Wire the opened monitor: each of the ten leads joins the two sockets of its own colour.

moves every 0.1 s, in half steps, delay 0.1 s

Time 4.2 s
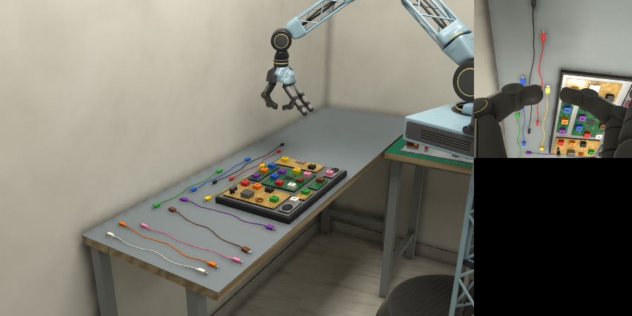C521 R544632730500600500585500447020t500475657i530621661m500519659r470621661e643503714

R507498508500502500500i500503497r500503497 B500500505
R508500510i500503497r500503497 B500500506
R509500514500502500500 B500500506
R509500514 B500500507
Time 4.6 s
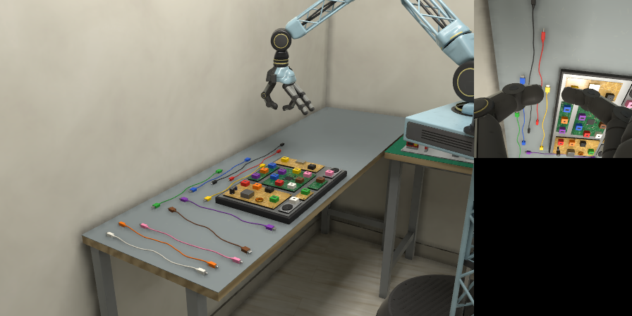C521 R544632729500600500585500448022t500476658i530624657m500522660r470624657e643503714

R509500514500502500500 B500500507
R509500514 B500500508
R510500518500504500500 B500500509
R512500517 B500500509
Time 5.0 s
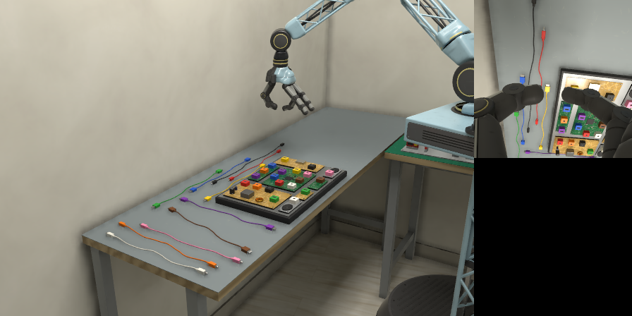C521 R544632729500600500586500449022t500476658i530624657m500522660r470624657e642503713

R513500519500504500500 B500500510
R513500521500504500500 B500500510
R514500523502504499500 B500500511
R517498524502504499500 B500500511
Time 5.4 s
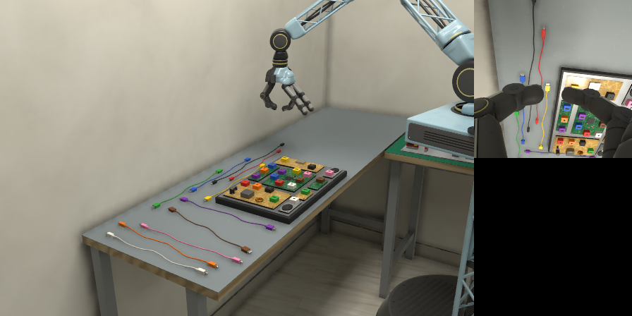C521 R543632728500600500586500449022t500476658i530624657m500522660r470624657e641502712

R517498524500504500500 B500500512
R517500526500504500500 B500500513
R517502526500504500500 B500500513
R518500528500506500500 B500500514
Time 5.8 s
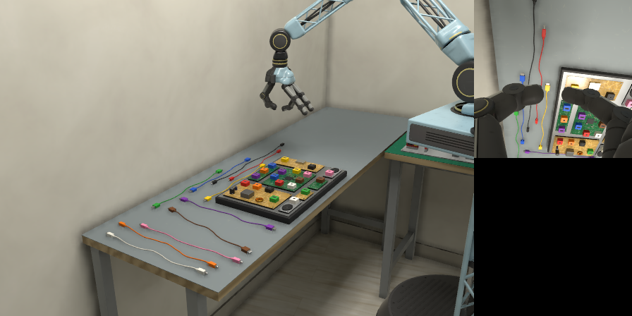C521 R543632727500600500586500449022t500476658i530624657m500522660r470624657e641502712

R519500531500506500500 B500500514
R519500531500506500500 B500500515
R521500531500506500500 B500500515
R521498531500506500500 B500500516
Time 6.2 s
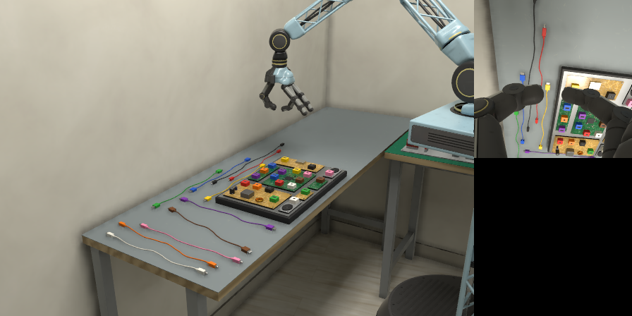C521 R543632727500600500586500449022t500476658i530624657m500522660r470624657e640502711

R522498535500506500500 B500500516
R522500535499506498500 B500500516
R523500536499506498500 B500500517
R526500538500506500500 B500500518
